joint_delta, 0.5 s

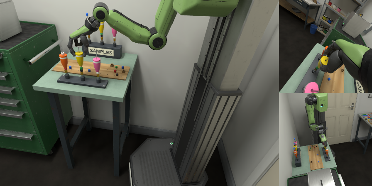R joints 7 4 113 -82 16, 514 -181 158, 4 9 -100, 97 -22 2, 31, tips 15 24 124, 23 70 125, 6 70 125, -10 42 61. Torso joints 852. Base. Camera 360 676 548, -14 -80 -59, -99 13 7

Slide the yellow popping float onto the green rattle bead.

R494500490517498508t500495500i500505500m500505500r500500500 B500500500
